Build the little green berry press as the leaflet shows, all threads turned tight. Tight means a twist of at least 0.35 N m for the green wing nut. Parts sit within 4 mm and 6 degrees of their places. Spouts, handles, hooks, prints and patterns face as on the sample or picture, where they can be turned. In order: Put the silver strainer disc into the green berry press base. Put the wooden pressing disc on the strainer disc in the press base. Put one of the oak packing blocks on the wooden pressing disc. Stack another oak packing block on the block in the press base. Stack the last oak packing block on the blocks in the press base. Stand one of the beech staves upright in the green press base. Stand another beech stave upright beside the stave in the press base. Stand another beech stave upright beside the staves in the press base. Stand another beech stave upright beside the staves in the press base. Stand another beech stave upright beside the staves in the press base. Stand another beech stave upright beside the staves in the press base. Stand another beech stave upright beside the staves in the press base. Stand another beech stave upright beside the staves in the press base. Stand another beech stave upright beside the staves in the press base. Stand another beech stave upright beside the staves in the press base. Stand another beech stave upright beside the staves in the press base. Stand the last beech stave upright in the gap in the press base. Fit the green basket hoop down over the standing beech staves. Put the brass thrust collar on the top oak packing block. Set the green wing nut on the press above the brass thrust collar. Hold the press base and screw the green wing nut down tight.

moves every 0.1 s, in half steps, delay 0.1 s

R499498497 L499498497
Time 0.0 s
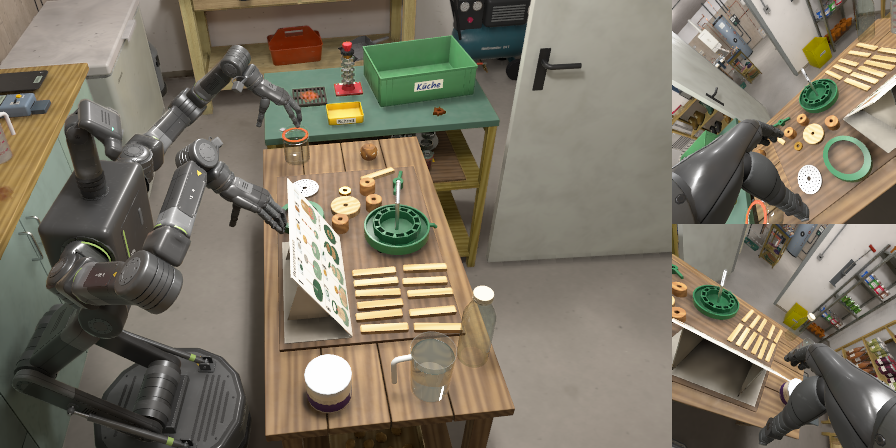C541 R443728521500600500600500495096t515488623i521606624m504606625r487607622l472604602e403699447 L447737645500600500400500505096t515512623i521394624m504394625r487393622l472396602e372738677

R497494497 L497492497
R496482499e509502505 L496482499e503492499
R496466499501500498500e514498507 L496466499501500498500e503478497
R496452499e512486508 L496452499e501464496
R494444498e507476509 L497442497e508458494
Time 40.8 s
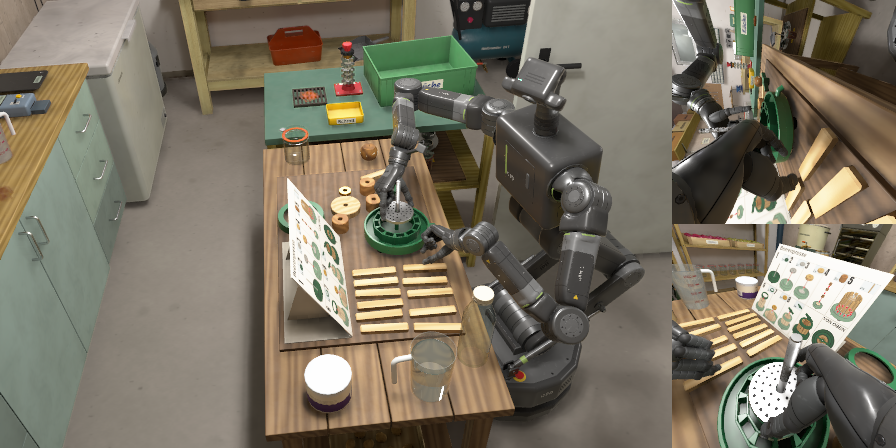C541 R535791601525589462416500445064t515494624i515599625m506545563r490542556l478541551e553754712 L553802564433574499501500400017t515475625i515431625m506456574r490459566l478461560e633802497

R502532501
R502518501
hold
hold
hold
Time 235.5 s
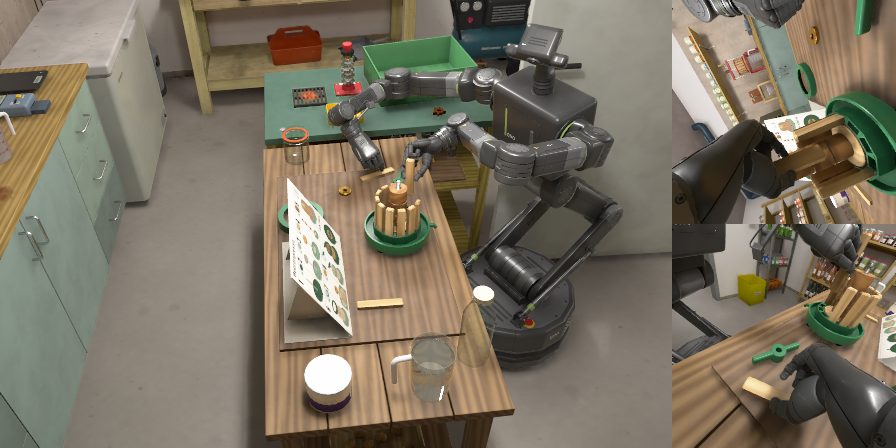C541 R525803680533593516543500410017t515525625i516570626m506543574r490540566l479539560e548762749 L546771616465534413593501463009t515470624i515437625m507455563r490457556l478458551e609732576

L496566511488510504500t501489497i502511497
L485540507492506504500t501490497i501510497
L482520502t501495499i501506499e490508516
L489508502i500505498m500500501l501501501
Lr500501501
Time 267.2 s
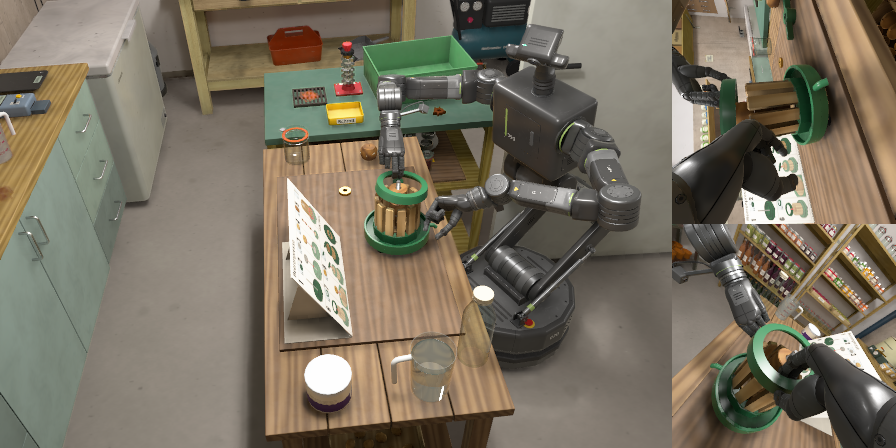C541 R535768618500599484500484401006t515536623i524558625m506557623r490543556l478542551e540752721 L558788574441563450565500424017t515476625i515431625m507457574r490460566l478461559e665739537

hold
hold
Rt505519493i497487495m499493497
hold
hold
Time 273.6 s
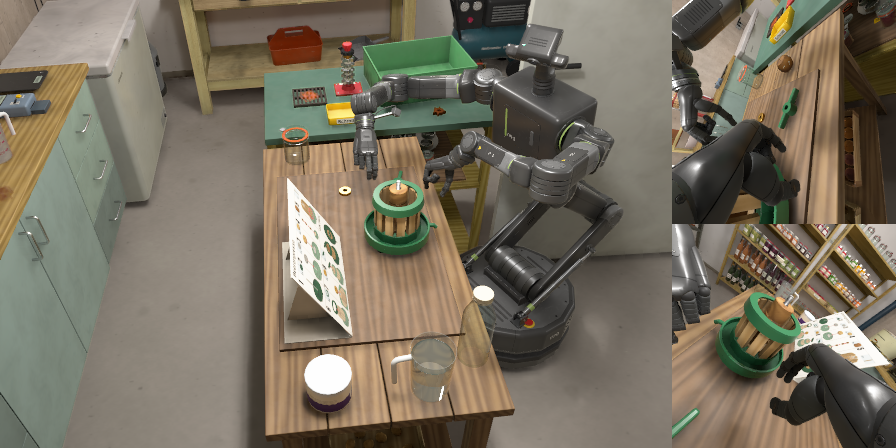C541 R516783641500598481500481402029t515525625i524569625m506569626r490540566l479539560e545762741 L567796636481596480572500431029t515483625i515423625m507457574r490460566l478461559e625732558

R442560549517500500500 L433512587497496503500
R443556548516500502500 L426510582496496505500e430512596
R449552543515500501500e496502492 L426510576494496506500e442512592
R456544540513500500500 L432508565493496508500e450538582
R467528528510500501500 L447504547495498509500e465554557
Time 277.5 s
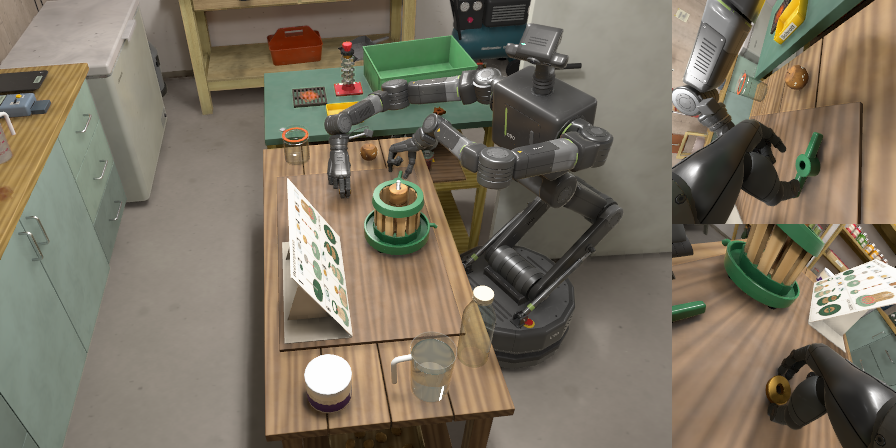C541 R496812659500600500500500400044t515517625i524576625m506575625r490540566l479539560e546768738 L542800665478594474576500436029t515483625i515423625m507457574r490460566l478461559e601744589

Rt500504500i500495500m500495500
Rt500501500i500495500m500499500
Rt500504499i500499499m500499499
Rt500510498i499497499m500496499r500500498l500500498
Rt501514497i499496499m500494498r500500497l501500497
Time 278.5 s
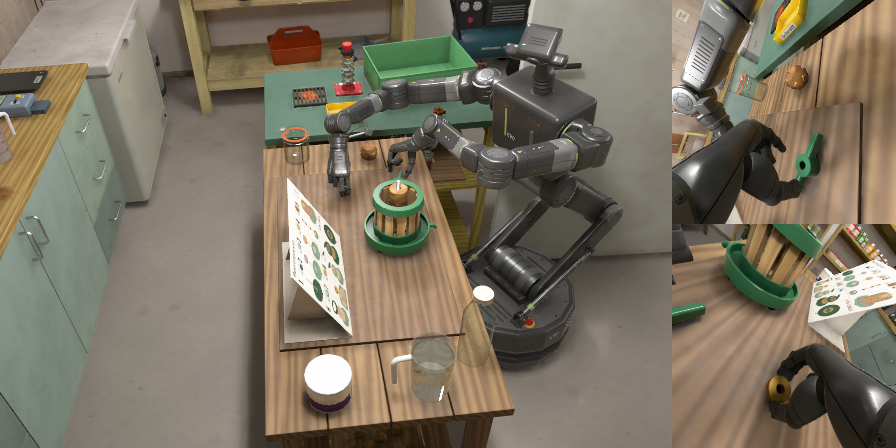C541 R496810659500600500500500400036t515520624i524571625m506572625r490540562l479540555e545767739 L541800665478594474576500435029t515483625i515423625m507457574r490460566l478461559e601744589

R536424451t501512498i499494499m500493498l500500498
R546418436t501514498i499493499r500501497l500501498
R551416429l500501498e485466465
R551416427r500501498e485462459
R553418430l500501499
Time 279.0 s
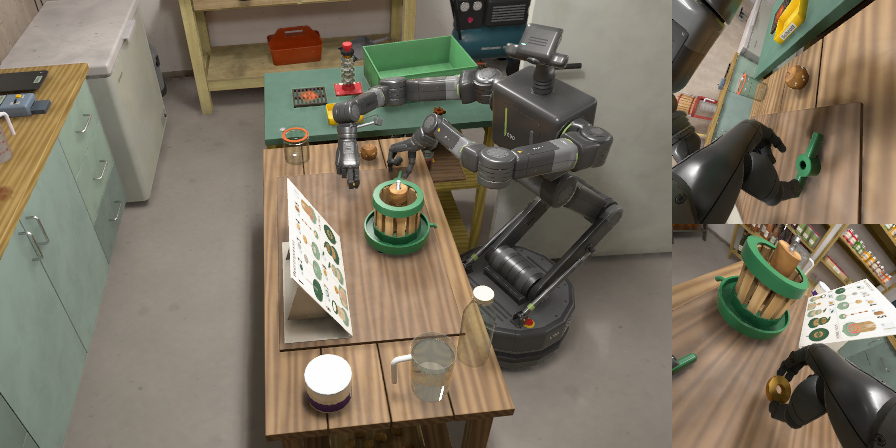C541 R504793646500600500500500400036t515520624i524571625m507571625r490541558l479540552e543761733 L541800665478594474576500436029t515483625i515423625m507457574r490460566l478461559e601744589

R553416428
R553416430r499501499l500501499
R551416427
R552418425
R555420424e501452430
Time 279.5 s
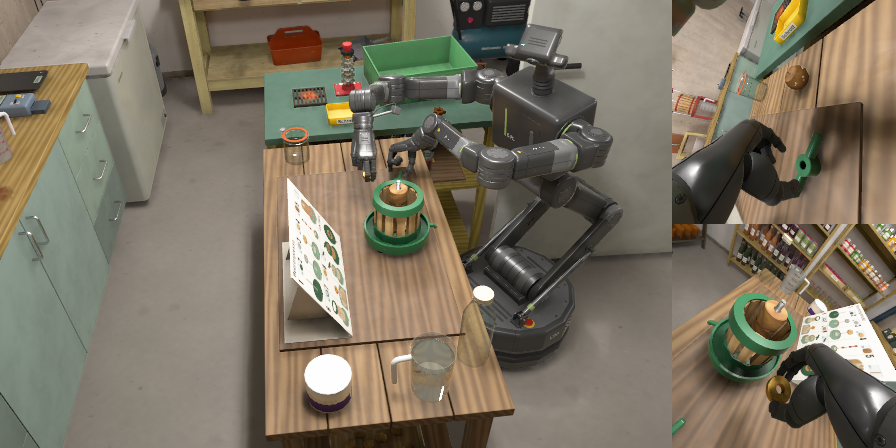C541 R518771627500600500500500400036t515520625i524571626m507571625r490542556l478542551e540749716 L541800665478594474576500435029t515483625i515423625m507457574r490460566l478461559e601744589

R555424424e506450430
R557430423e510452429
R557444423
R550464431
R541486445
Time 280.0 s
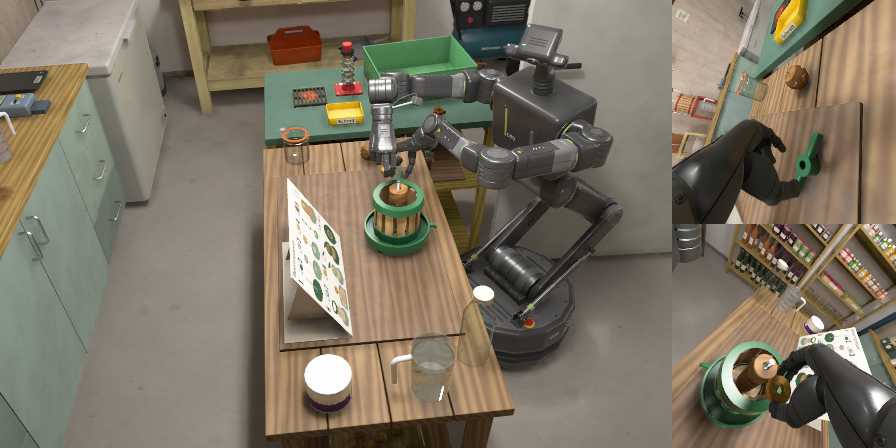C541 R529756609500600500500500400036t515520625i524571626m507571625r490542556l478542551e541740702 L542800665478594474576500436029t515483625i515423625m507457574r490460566l478461559e601744589

R527504465
R514510486
R506508496
hold
hold
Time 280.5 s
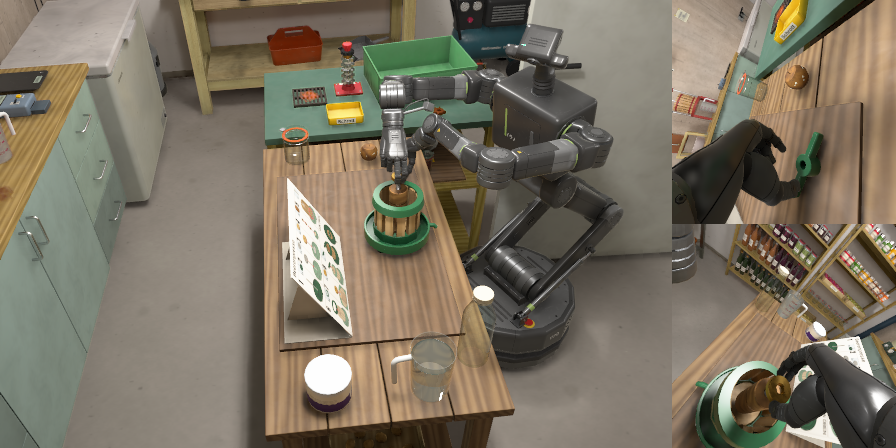C541 R535756601500600500500500400036t515520625i524571626m507571625r490542556l478542551e543739695 L541800665478594474576500436029t515483625i515423625m507457574r490460566l478461559e601744589

hold
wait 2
R503500499 L503504499
R503502499 L503512499e499528497
R503506499 L503526499e499550496
R504510499 L503534499e501562498
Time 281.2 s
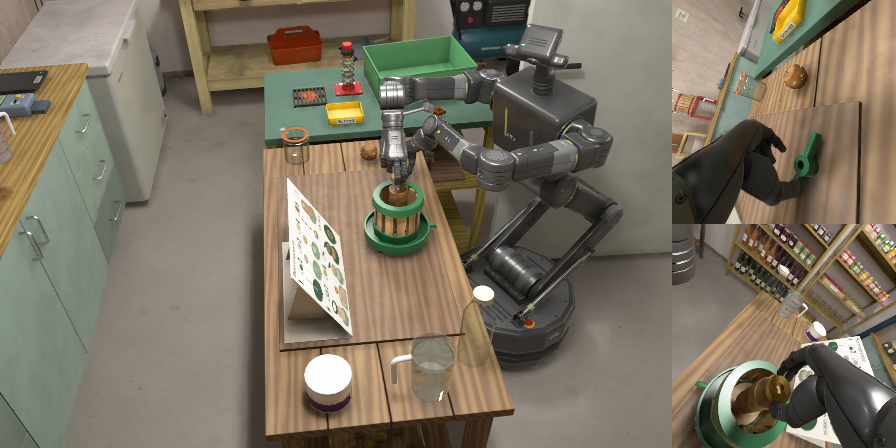C541 R535757601500600500500500400036t515520625i524571626m507571625r490542556l478542551e543739695 L542802665478594474576500435029t515483625i515423625m507457574r490460566l478461559e601746589

R504510499 L502536501e503562499
R504508499 L504532501e504560501
R502506501 L504524501e506550502
R502502501 L503512499e506534500
L503504499
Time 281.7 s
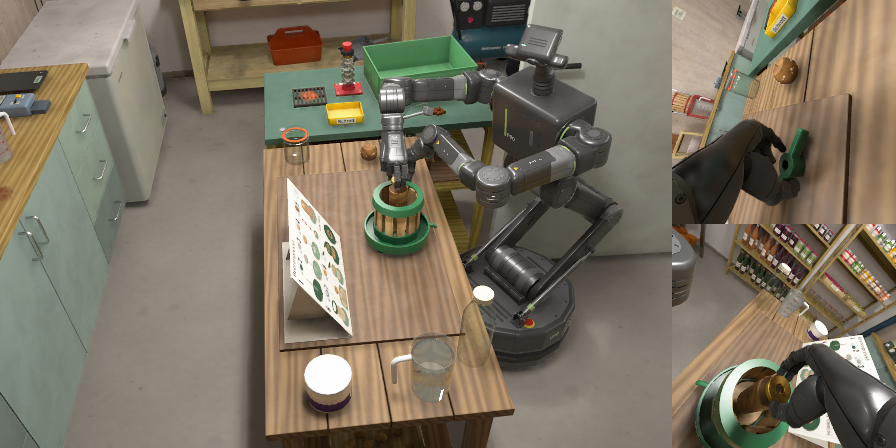C541 R535759601500600500500500400036t515520625i524571626m507571625r490542556l478542551e542741696 L542810665478594474576500436029t515483625i515423625m507457574r490460566l478461559e601760589

hold
hold
Rt502514497i499493498m499493498r500501499
hold
hold
R504500499t502519496i499490498m500491497 Lt500493500i500505500
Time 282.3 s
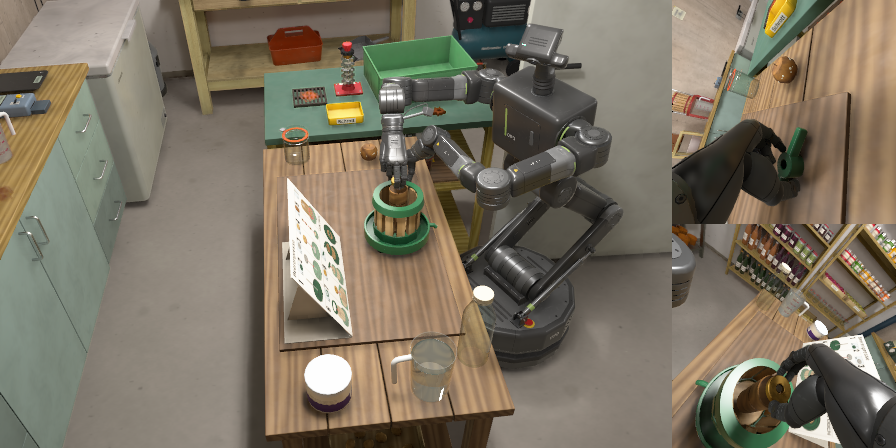C541 R535760601500600500500500400036t516520624i524571625m506571625r490543556l478542551e542741696 L542810665478594474576500436029t515483625i515423625m507457574r490460566l478461559e602762589

R504504499m500490497
R503510499t501521495i499489498m500489497 Lt500494500i500505500
R503514499 Lt500500499i500505500
R503514499
R503512499 Lt500501500i500505500
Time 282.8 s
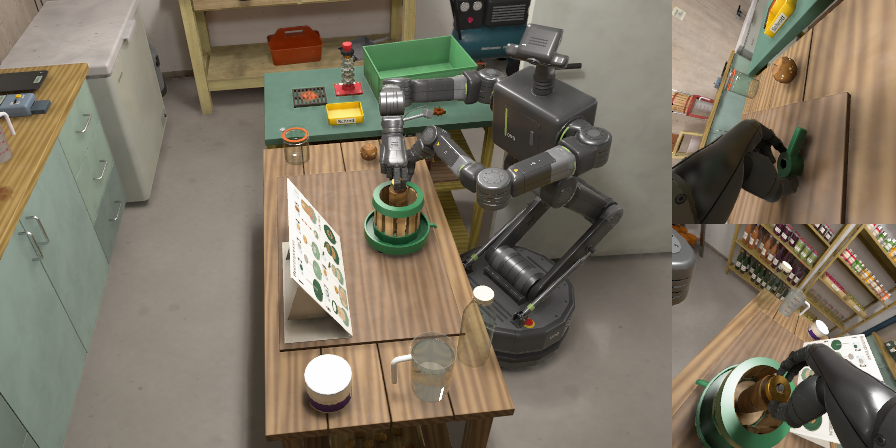C541 R535762601500600500500500400035t516521624i524570625m506571625r490543556l478542551e542742696 L542810665478594474576500436020t515478625i515429625m507457574r490460566l478461559e602762589

R502508501 Lt501492499i501506499m500500499
R504504499 Lt501484498i502512497m500500497r500500498l501499498
Lt501481496i502515496r500500497
Lm500500497l501499497
Lt501481495i502518495m500500497r500500497
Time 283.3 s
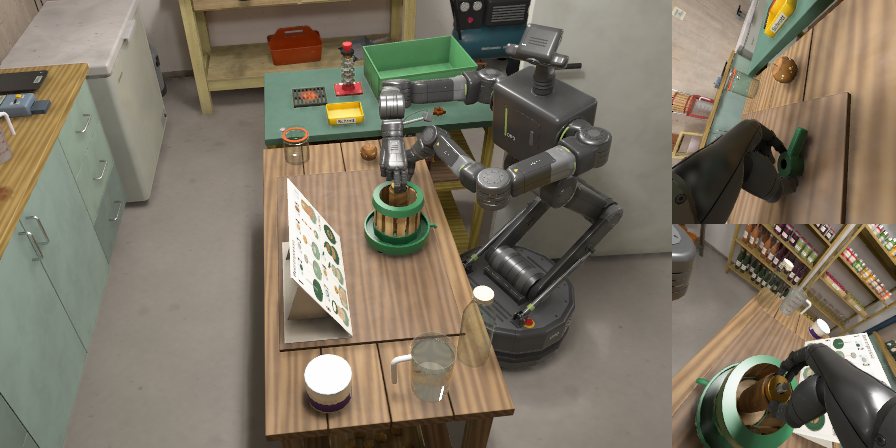C541 R535764601500600500500500400035t516521624i524570625m506571625r490543556l478542551e542744697 L542810665478594474576500436018t515477624i516431625m507457572r490460564l479460558e602762589

R502498501 Lt502481495m500500497r500500497l500500498
Li502519494m500500497l500500498
Lt502480495m500500497r500500497l500500498
Lm500500497l500500498
Li503520494m500500497r500499497l500499498
hold
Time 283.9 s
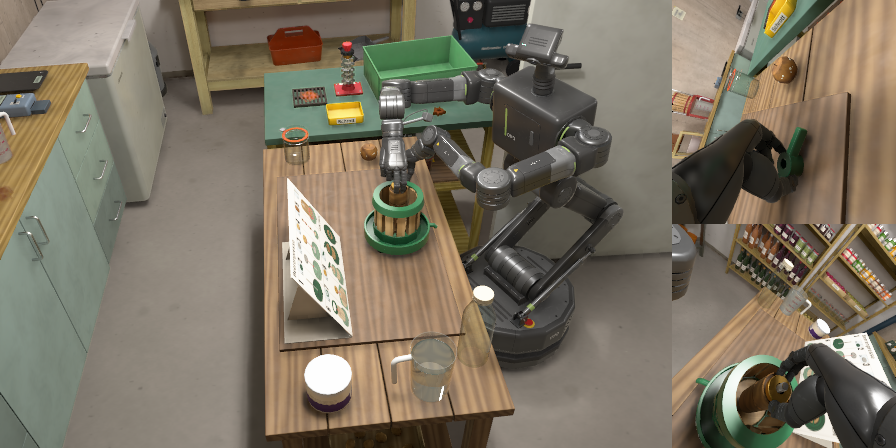C541 R535764601500600500500500400035t516521624i524570625m506571625r490543556l478542551e542744697 L541810665478594474576500436017t515476624i515432625m507457565r491460558l479459553e602762589

Lm500499498l500499498
Lr499499499
R504500499
Rt500521495
Lt502479494m500499499r500498499
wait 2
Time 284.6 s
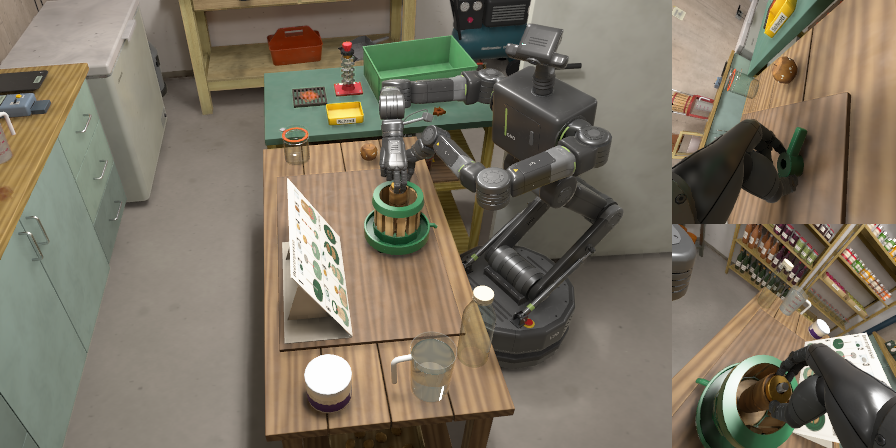C541 R535764601500600500500500400035t515521624i524570625m506571625r490543556l478542551e542744697 L542810665478594474576500435018t515476624i515432625m507455563r490458556l478459551e602762589

Rt501511498i499494499m500495498
Rt501500500i500501500m500499500
Rt500499500m500501500
Rt500499500i500502500m500501500
Rt500499500i500502500m500502500
Rt500498500i500503500m500503500
Rt500492500i500508500m500510500r500499504l500499503
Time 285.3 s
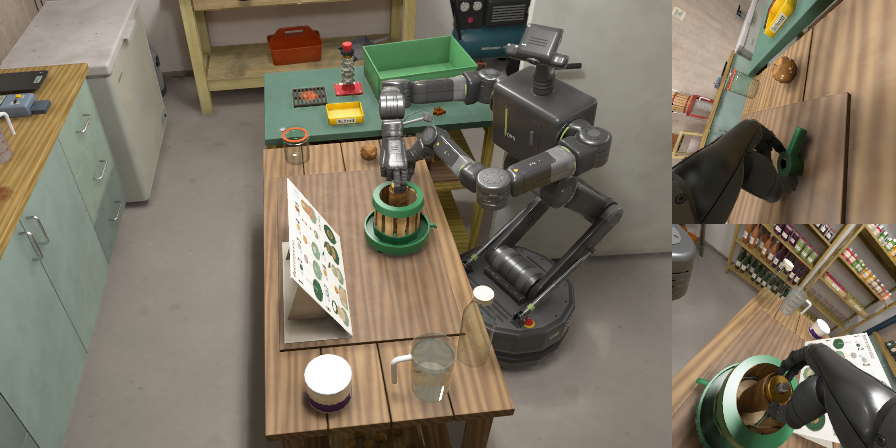C541 R535764601500600500500500400039t515518625i524573626m506572625r490543556l478542551e542744697 L542810665478594474576500436018t515476624i515431625m507455562r490457556l478459551e602762589

Rt500494500m501511500r500499503
Rt500497500m501510501r500498507l501498506
Rm500502500r500499504l500499503
Rm500498500l500500503
Rr500500502l500500502
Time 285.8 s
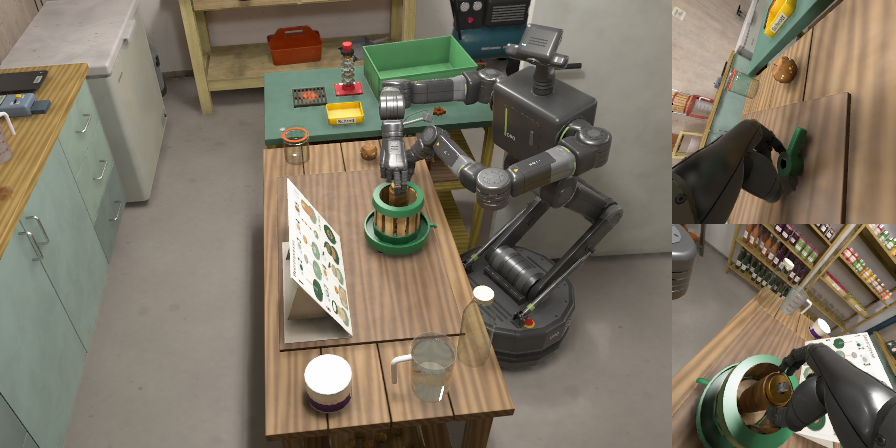C541 R535765601500600500500500400054t515513625i524580626m506583625r490541562l478540556e542744697 L542810665478594474576500436018t515476624i515431625m507455562r490457556l478459551e602762589

Rm500498500r500500502
Rr500500502
R502496501r500500502l501500501 L503494499
R498492499 L503486499
R492488499 L502470494
R485482499r500500501l500499501 L500450487t500480494
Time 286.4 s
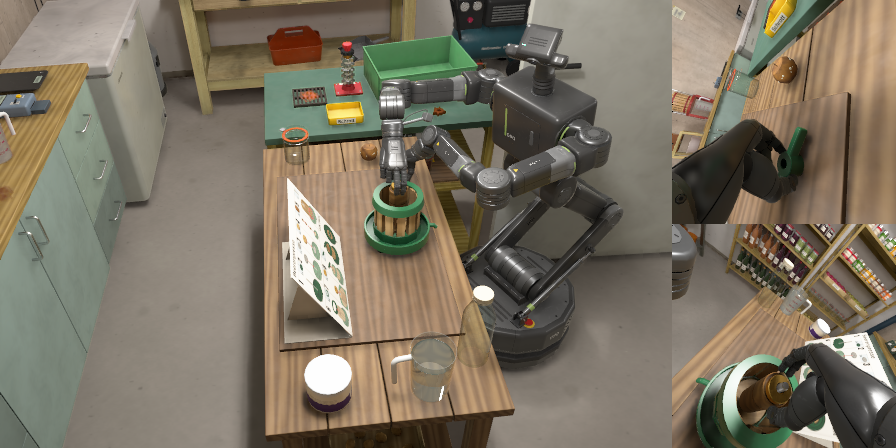C541 R535764601500600500500500400053t515513625i524580626m506581625r490541565l479540558e542744697 L542810664478594474576500436018t515476624i515432625m507455562r490457556l478459551e602762589

R478476503499502502500 L501430473
R469470508 L499416455500502500500
R460470516500504500500 L497406442
R452470521500506500500 L496400435500504500500
R446472527500508500500 L496400433e525446454
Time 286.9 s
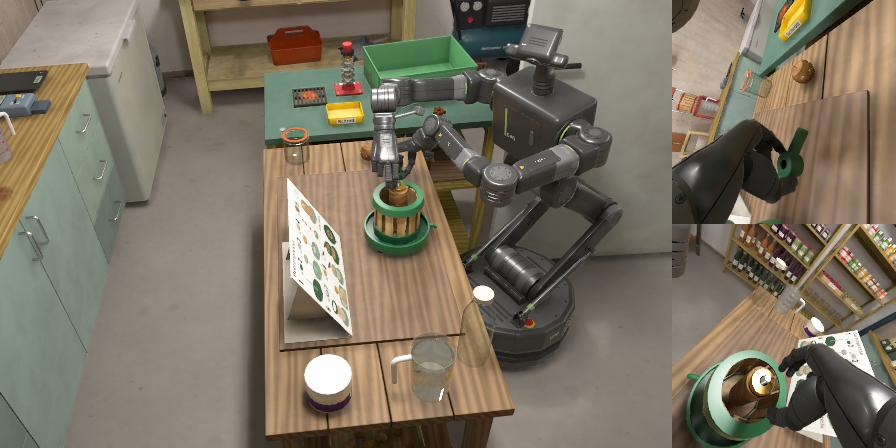C541 R528759603500600500499500400053t515513625i524580626m506581625r490541566l478539559e542741696 L541794656478594474576500435018t514476624i515432625m507455562r490457556l478459551e604753582

R441474534500510500500 L497400431e526448456
R440476536500510500500e500480513 L497404431500502500500e527454461
R440476538501510503500 L496406427e529462461
R442474539501512503500 L495412420500504500500e530466464
R442476537500512500500 L495418413500504500500e532472463
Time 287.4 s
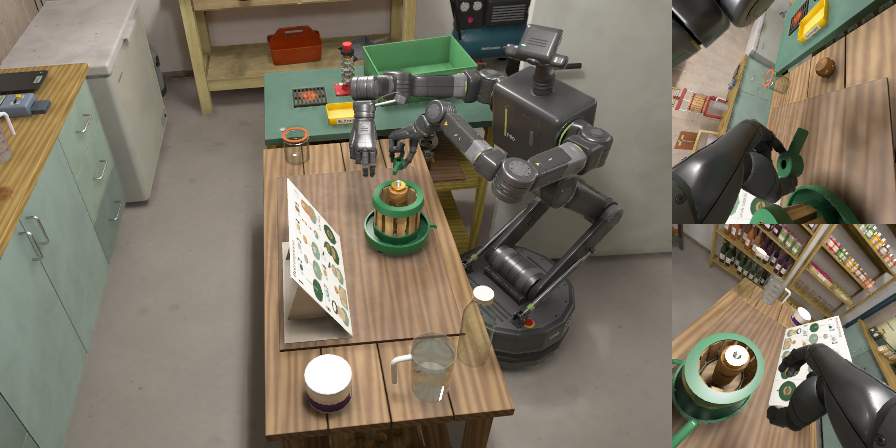C541 R511752612500600500490500401053t515513625i524580626m506581625r490541566l478539559e542736700 L539768637477594475574500433018t514476624i515432625m507455562r490457556l478459551e612740570

R442476537500510500500 L495426407500504500500e534474463
R445478536500510500500 L494434404
R450480533501510503500 L494444402500504500500
R458482528499508502500 L494460402
R470486519500506500500 L495480411
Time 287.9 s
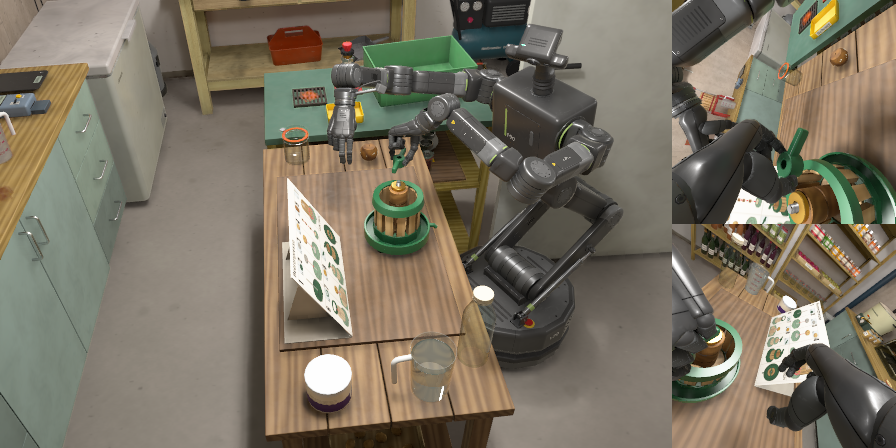C541 R498748620500600500481500402053t515513625i524580626m506580625r490541566l478539559e543732699 L537753617476594476572500431018t514476624i515432625m507455562r490457556l478459551e618736563

R481490512500504500500 L497500431500502500500
R491492507 L498512459
L500512481
L503506499
L504502501
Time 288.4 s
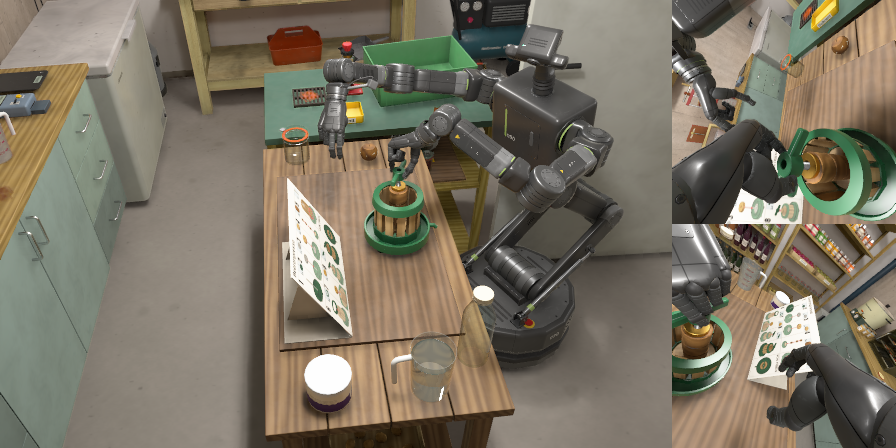C541 R493746623500600500479500402053t515513625i524580626m506580625r490541566l478539559e544730698 L535753601476594476571500429018t514476624i515432625m507455562r490457556l478459551e623739558

hold
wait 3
R504498501
Lt502479494
R503498503 L503494503
hold
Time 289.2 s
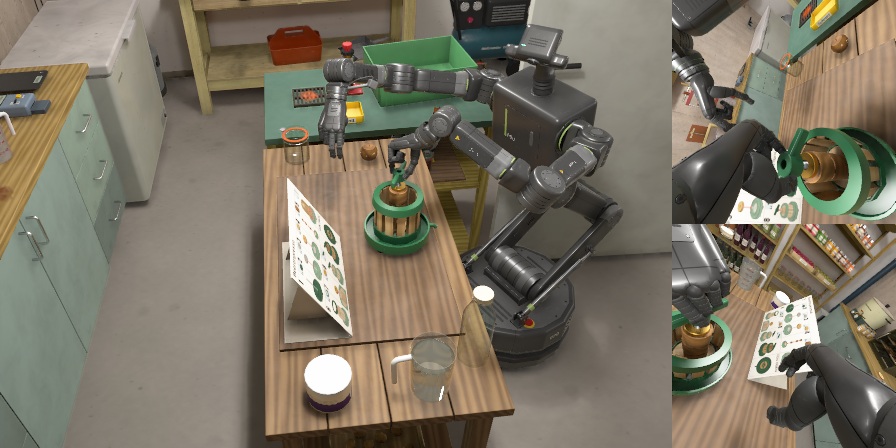C541 R493746624500600500479500402053t515513625i524580626m506580625r490541566l478539559e544730698 L535754602476594476571500429018t514476624i515432625m507455562r490457556l478459551e623739558

hold
hold
L504498501
L504500501
L502506501
L503508499
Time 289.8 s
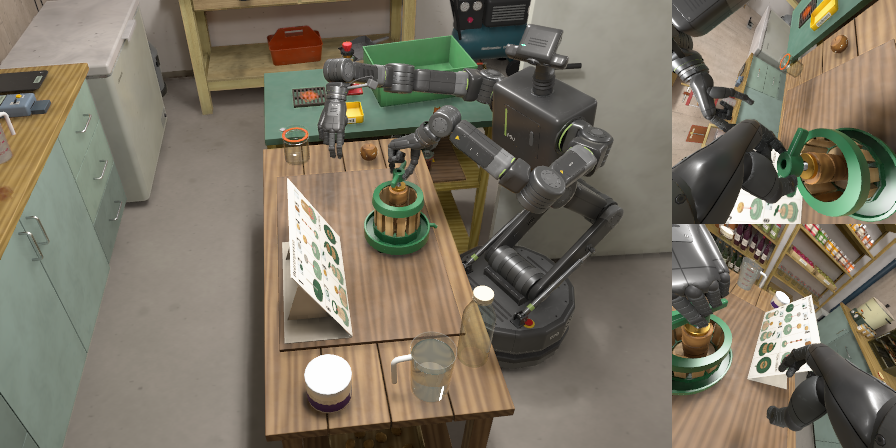C541 R493746624500600500479500402053t515513625i524580626m506580625r490541566l478539559e544730698 L535755602476594476571500429018t514476624i515432625m507455562r490457556l478459551e623739558

L503510499
L502506501
L504504501
R504496501 L504502501
hold
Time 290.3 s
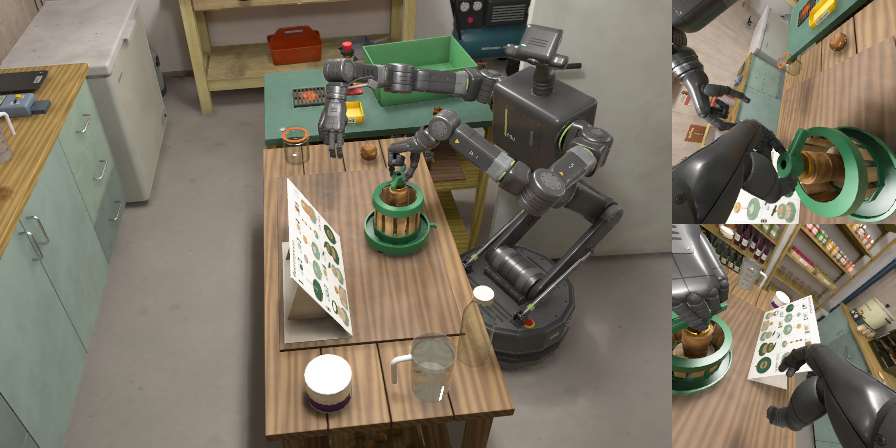C541 R493746624500600500479500402053t515513625i524580626m506580625r490541566l478539559e544730698 L535757602476594476571500430018t514476624i515432625m507455562r490457556l478459551e623741557

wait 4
L503496503t502489498i502510498
Lt500499500i500501500
Lt500501500i500499500
Lt500501500i500498500
Lt500501500i500498500
Lt500502500i500497500
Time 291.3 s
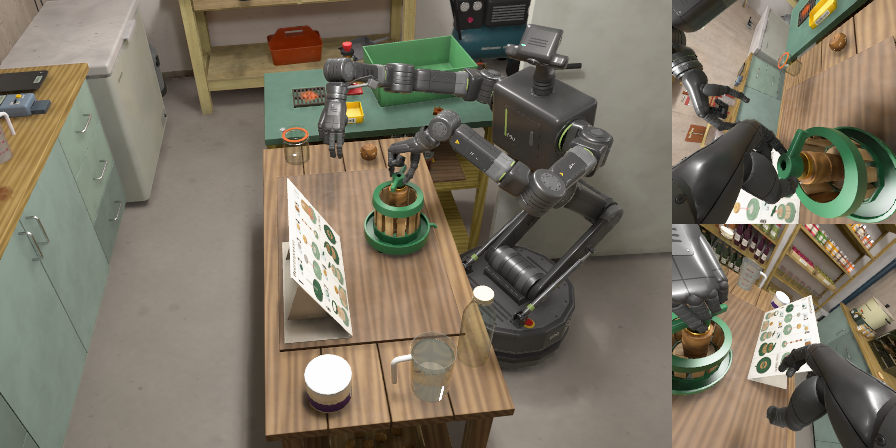C541 R493746624500600500479500402053t515513625i524580626m506580625r490541566l478539559e544730698 L535757602476594476571500429022t513479624i515430625m507455562r490457556l478459551e623741557

Lt501506500i500494500m500501504r500501504l500500502
Lm500502507l500501503
Lt501503500m500501508r500502507l501502506
Lt501500500m500501507r500500504
L502496501r500499503l500500503
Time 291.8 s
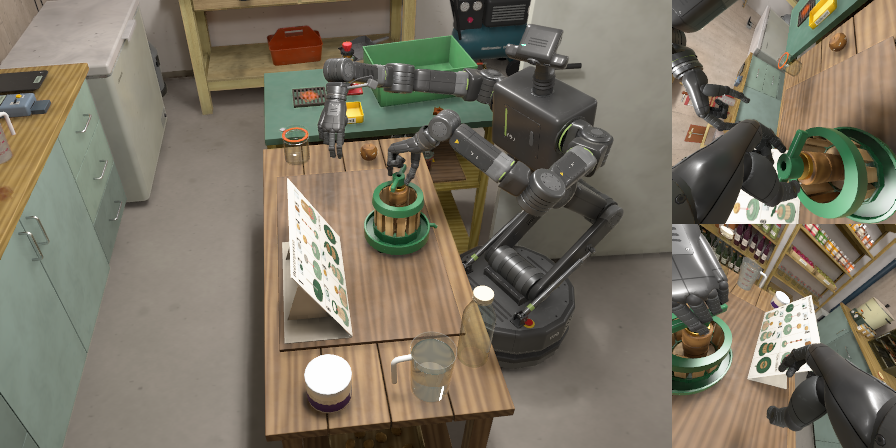C541 R493746624500600500479500402053t515513625i524580626m506580625r490541566l478539559e544730698 L535758602476594476571500429029t514484624i515424625m507456569r490458560l478460554e623741557

L502492501m500500503r500500502l500500502
L502484501l500500502
L502476501
L502470501r500501501
L504468499r500501501
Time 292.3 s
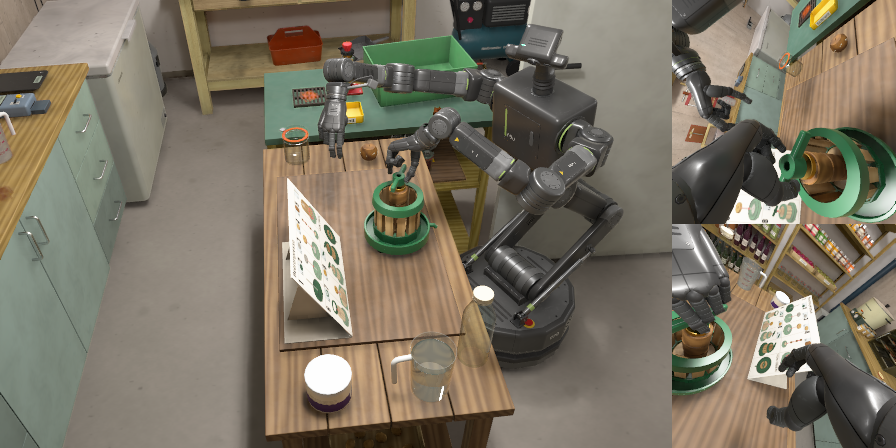C541 R493746624500600500479500402053t515513625i524580626m506580625r490541566l478539559e544730698 L535755602476594476571500429029t515484624i515423625m507456574r490459564l479461559e623740558

L504472499r500501501
L502480501
L502488501r500500501
hold
hold
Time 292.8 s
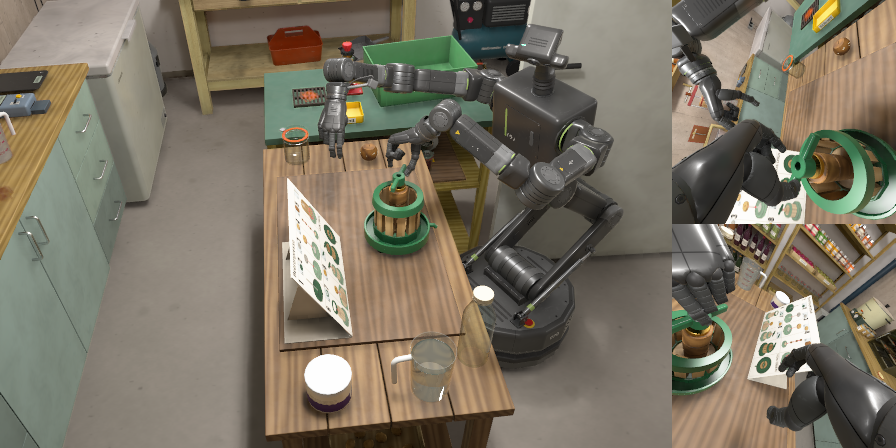C541 R493746624500600500479500402053t515513625i524580626m506580625r490541566l478539559e544730698 L535750602476594476571500429029t515484624i515423625m507456574r490460566l479461559e622737559

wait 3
Lt505498500i500495500m499500502
Lt530483498i502478498m499501515r500501505l500500501
L502496501t549461486i505457490m497472545r498491534l499500516
Lt548441468i508449480m498419544r494449553l493479541
Lt520434456i508460478m499398515r492404531l483436537
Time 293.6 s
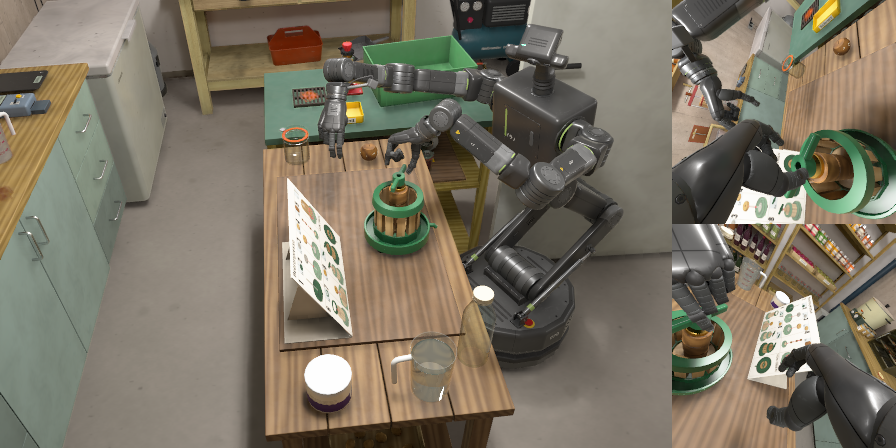C541 R493746624500600500479500402053t515513625i524580626m506580625r490541566l478539559e544730698 L535750602476594476571500429026t544469623i516401624m505456594r490461576l478461563e622737559

Lt490446461i508475481m501422487r495410502l481422512
Lt488471478l487442490
Lt495492494i501499500m500492494l497477488
Lt500508507i494523519m499521513r500506504l500497497
Lt493522513i490555529m499569515r502545516l502521511
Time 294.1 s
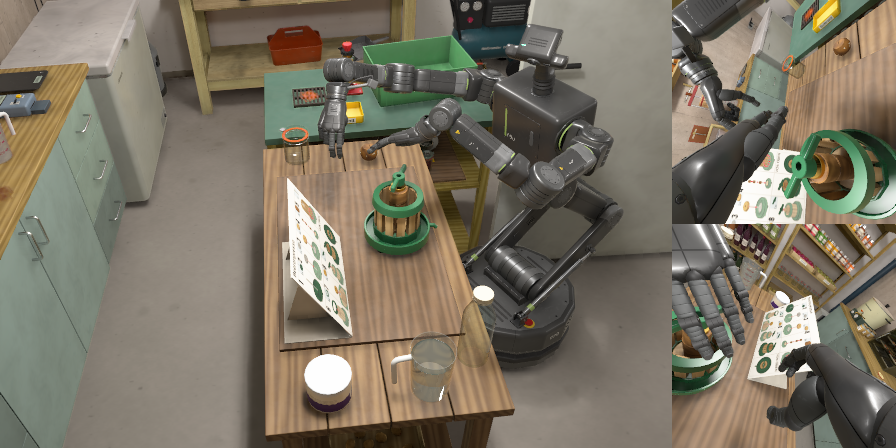C541 R493746624500600500479500402053t515513625i524580626m506580625r490541566l478539559e544730698 L535750602476594476571500429029t561399575i526358599m504353608r483362604l460383591e622737559

Lt480535512i492580522m501597482r505587496l511561506
Lt468543500i497569507m503577454r506585460l516573479
Lt471536493i501543497m502535454r505550447l513554461
Lt480523492i501516497l508519463
Lt491509496i500506498m500501493l503502482
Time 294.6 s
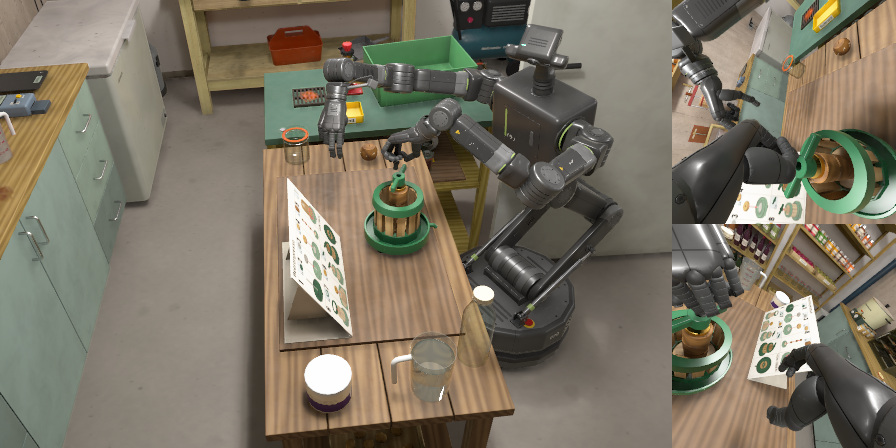C541 R493746624500600500479500402053t515513625i524580626m506580625r490541566l478539559e544730698 L535750602476594476571500429000t532444585i517447626m506456582r489459579l474459578e622737559

Lt496503499i500502500r500500497
Rt500499500i499501500m500499500 Lt498502499i500502499l501500498
Rt500494501i498507501m499490497
Rt500485501i495516501m499471479
Rt500479499i494520499m500465460 Li500502500
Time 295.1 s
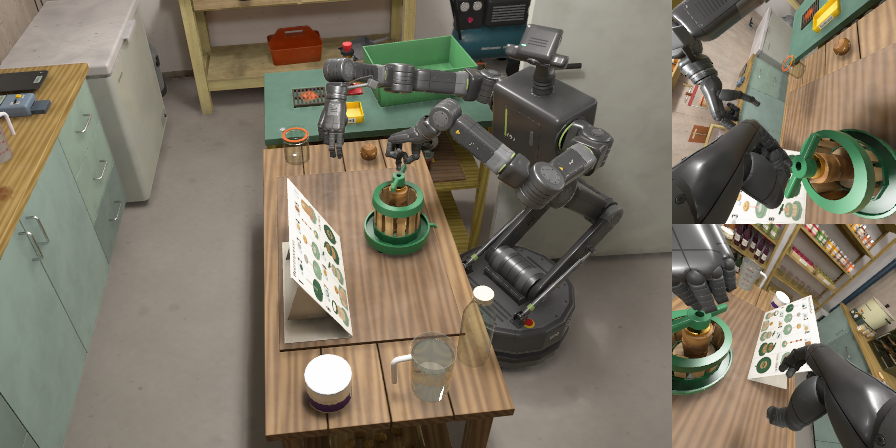C541 R493746624500600500479500402054t515512625i523582626m506578625r490541566l478539559e544730698 L535750602476594476571500429000t522456581i517452624m506456575r490459567l478461560e622737559

Rt501481497i494517497m500477460
Ri496509497m501491474 Li500501500
Rt500495499m501499488 Li500499500
Rm501499494
Rm500500496
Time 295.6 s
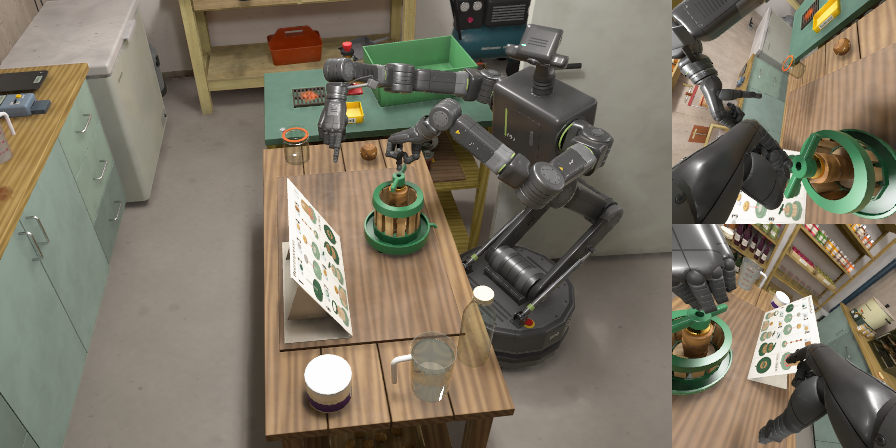C541 R493746624500600500479500402071t515488623i516605624m506544579r490541566l478539559e544730698 L535750602476594476571500429000t521456580i517453624m506457575r490459567l478461560e622737559

Rt500505501i499497501
R506504500501502498500t500507502i499492502 L504498499502494501500i500498501
R510514497498504493500t500512503i500486503m500500498r500500499l501500499 L506500496504488501500e503494497
R517532493497506484500t500505501i500495501m500500499r500499500l501500500 L507500492506476502500
R523550489494510476500t500506501i500495501r500500499 L506500489508466501500
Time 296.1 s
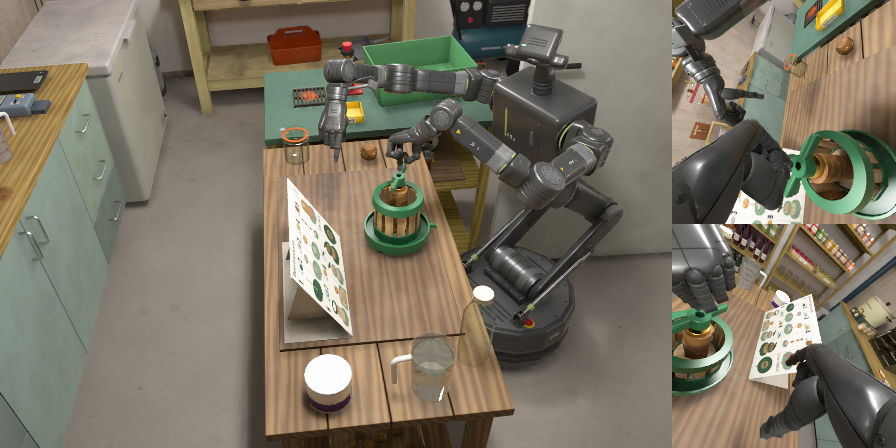C541 R493747624502600500477500403061t515495625i515597626m506544574r490541566l478539559e543731699 L536750602477594476573501432000t521456580i518454624m506457575r490459567l478461560e622737558

R528566487492512469500t500496499i500503499r500500501 L508500490510460501500
R530572487489514466500t500498500i500499500 L508500488511460500500
R532576488489514464500t500507501i500492501m500500498r500500499l500501499 L510498491511460500500
R534576489487514464500t500500499i500502499m500500501r500499500l500500501e492564523 L510498491512460502500
R534578487487514466500t500504500i500496500m501500500r500500499l500500499e495564526 L508498490512460502500
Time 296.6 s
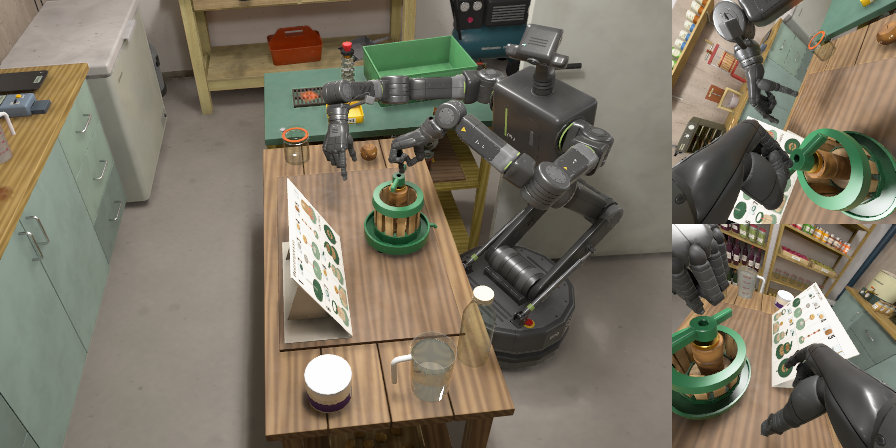C541 R500763620526596491468500405056t515497626i515593626m506544573r490540566l479539559e541744703 L537750599484596478591506459000t521456580i518453624m506457575r490459567l478461560e625735557

R534578487487514466500t500494499i500507499m500500501l500500501 L509500486510460501500
R535580485485514465500t500497499r500501500 L509500486511458500500
R533578486484516467500r500500501 L508500488511458500500e501488503
R534576487485514469500 L510500489511460500500
R534568487486512474500 L510500489510460501500
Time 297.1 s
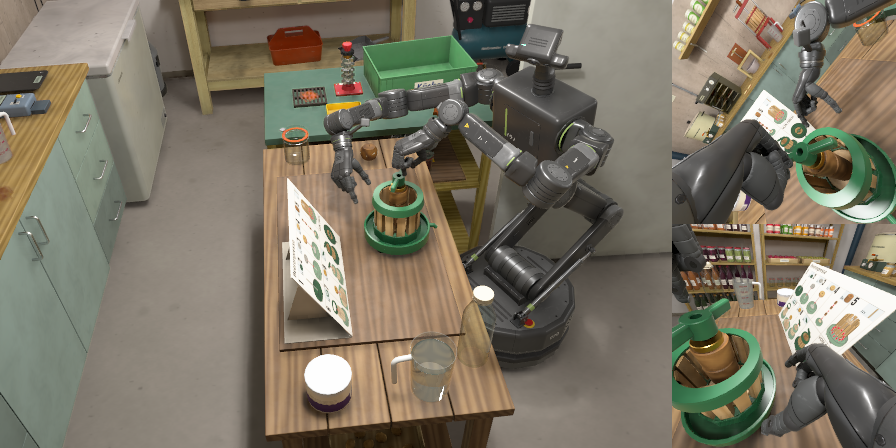C541 R509783616551582475456500410059t515497625i515597626m506544574r490540566l479539560e541762710 L539751596490598483599509494000t521456580i518453624m506457575r490459567l478461560e625734556

R535558485488508479500 L510500489510460501500
R536546483492506487500 L508500488512458502500
R529532485 L508500488513460500500
R523528489 L508500488511460500500
R515522493 L508500488511460500500
